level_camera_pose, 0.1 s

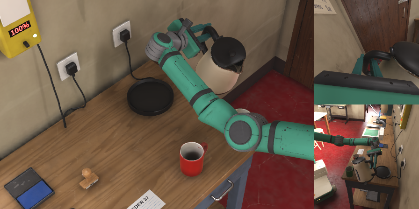R 143 1031 1275, 64 34 69, 53 46 -72, 23. Camera 1303, -3 74 67, 100 4 0
R536758569564534569553546428023

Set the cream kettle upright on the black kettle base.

R529758566557533575564540434001
